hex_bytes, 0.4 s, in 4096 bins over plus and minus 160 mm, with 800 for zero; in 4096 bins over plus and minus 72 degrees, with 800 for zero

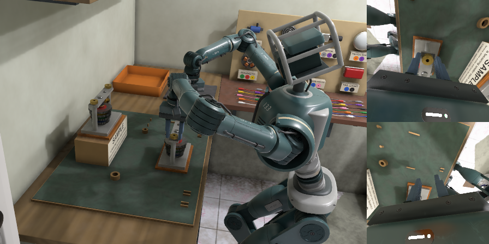R 73 670 1435, -1 100 0, 95 1 32, 34. L 16 662 1159, 0 100 0, -98 0 21, 35. Base. Camera 825, 4 46 89, 100 -8 0

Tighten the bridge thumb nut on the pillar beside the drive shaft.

800800800800800800B1E8038007FC8007FF933C7C800800800
